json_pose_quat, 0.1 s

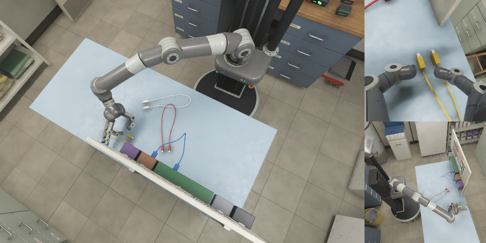R 731 -368 50, 44 58 -68, 89 -36 27, 29, tips 0 -27 158, 30 124 157, 0 25 160, -30 124 157. Base. Camera 822 112 1162, -25 -19 -95, -46 88 -6
{"arm": {"position": [0.731, -0.368, 0.050], "rotation": [0.105, -0.730, -0.557, -0.383], "gripper": 0.029, "thumb": [0.000, -0.027, 0.158], "index": [0.030, 0.124, 0.157], "middle": [0.000, 0.025, 0.160], "ring": [-0.030, 0.124, 0.157]}, "base": [0.000, 0.000, 0.000]}

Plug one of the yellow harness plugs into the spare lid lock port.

{"arm": {"position": [0.731, -0.371, 0.044], "rotation": [0.109, -0.729, -0.554, -0.387], "thumb": [0.000, -0.027, 0.157], "ring": [-0.030, 0.124, 0.158]}}
